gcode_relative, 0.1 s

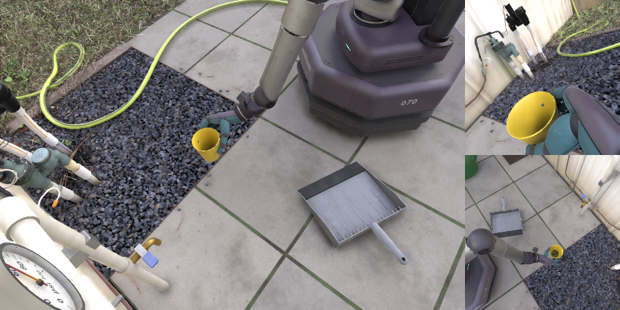R 632 275 154, 50 70 -52, 80 -60 -3, 69, tips 15 6 125, 21 90 125, 4 90 125, -12 86 122, -27 87 110. Camera 531 817 906, 3 -55 -84, -99 10 -10

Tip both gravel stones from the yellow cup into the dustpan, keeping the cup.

G91 G1 X-21.8 Y9.2 Z2.4 A0.1 B1.5 C2.8 S54.7
